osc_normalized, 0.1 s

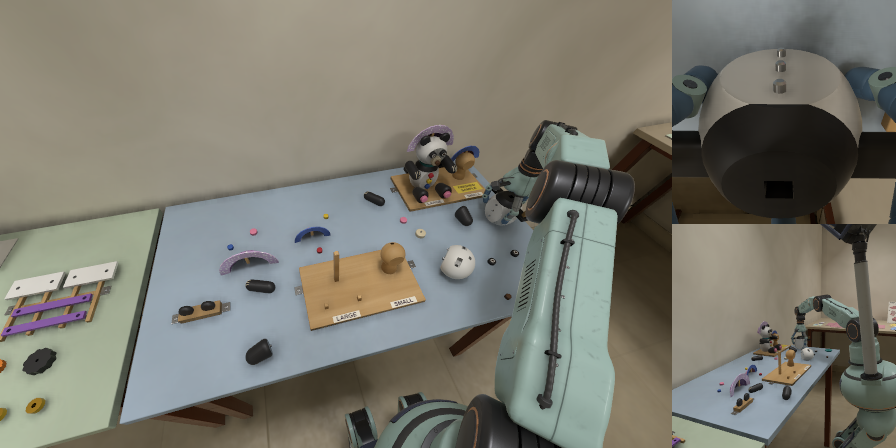R 492 -467 55, 0 0 -100, 88 -48 0, 90, tips 0 -55 147, 45 25 147, -45 26 147. Base. Head -13 50. Camera 48 192 678, 62 -15 -77, -23 -97 0

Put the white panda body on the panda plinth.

[0.000, 0.000, 0.004, 0.000, 0.000, 0.000, -0.05, 0.000, 0.000, 0.000, 0.000, 0.000, 0.000, 0.000, 0.000, 0.000, 0.000, 0.000, 0.000, 0.000, 0.000]
